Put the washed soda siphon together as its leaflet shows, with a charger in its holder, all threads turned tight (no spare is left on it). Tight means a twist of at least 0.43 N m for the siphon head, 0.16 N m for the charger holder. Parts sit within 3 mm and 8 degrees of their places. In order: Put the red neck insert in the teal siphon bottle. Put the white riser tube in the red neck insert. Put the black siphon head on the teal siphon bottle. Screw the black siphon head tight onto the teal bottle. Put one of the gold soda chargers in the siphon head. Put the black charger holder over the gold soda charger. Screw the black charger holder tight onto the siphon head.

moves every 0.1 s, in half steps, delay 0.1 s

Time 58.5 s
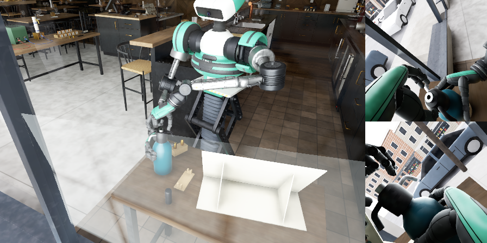C531 R477667470568501427427500432089t515488623i521592626m505592626r488591621l472593608e478639598 L477636471500600500598500522053t515487624i524419625m506419625r490461565l478460558e584574468

L498500499500396500500r500499501
Ri500494501m499498500l499497501 L497500501498384499500l500501501
Rt500511503 L498500499498378499500r500500501e415504514
L497498501498378499500
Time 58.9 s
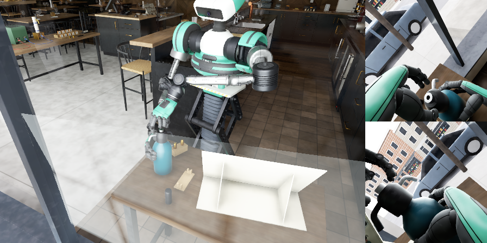C531 R477667470568501427427499432088t515488623i521591626m504591626r487591621l472592608e478639598 L477636471499600500556500583053t515487624i524419625m506419625r490460566l479461560e574575469

Rm500500499 L498498499499378497500
L499500502501378498500e392516542
L501502503501378496500e395506549
Ri499494500 L503504503500384496500e407494552
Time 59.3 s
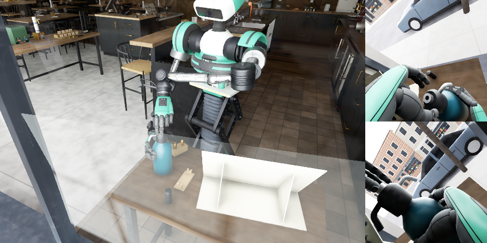C531 R477667470568501427427499432089t515487623i521591626m504592625r487591621l472592608e478639598 L476636470498600500477500597053t515487624i524419625m506419625r490460566l479461560e554577476

Rm500499500 L503520503500424496500t500495500i500502500m500502500r500500499l500500499
Rr501497501 L501538503499468497500t500498500r500499500l501500500
L502540501501494498500t500493500i500508500m500508500
R503500499 L503528499t500496500i500510500
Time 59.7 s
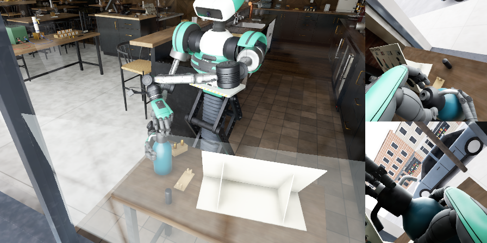C531 R477667470568501427427499432089t515487623i521591626m504592625r487591622l472592608e478639598 L476641471500600499445501584048t515484625i524422625m506421625r490460566l479461560e546579482

Rr500498500 L502514501t500501500i500505500m501500500
Lt500493499i500501500m500503499
Lt501479496i499505498m500508497r500500497l500500498
Lt502469492i499512497m499515496l500500497
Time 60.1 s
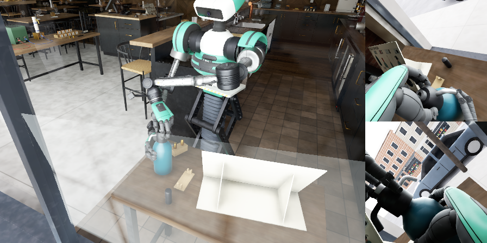C531 R477667470568501427427499432089t515487623i521590626m504592625r487591622l472592608e478639598 L477643471500600499445501584044t516483624i524425625m506422625r490459566l479461559e546580482

Lt502468491i498514497m500516495
L502502501502524501500i498515497m500518495r500500497l501500497
L500504500502566501500e542478469
L502506501500600500500r500500497l501500498
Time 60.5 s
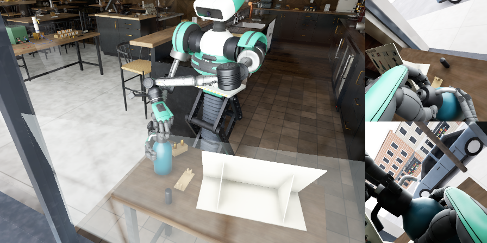C531 R477667470568501427427499432089t515487623i521591626m504592625r487591622l472592608e478639598 L476643471499600499461500592042t516482624i523426625m506423625r490460562l479461556e549579479

L504506501501614498500r500500497l500500498
L504506500501618498500e591476458
L503506499500618500500m500517495r499500497l500500498
L503506499502618501500e597482471
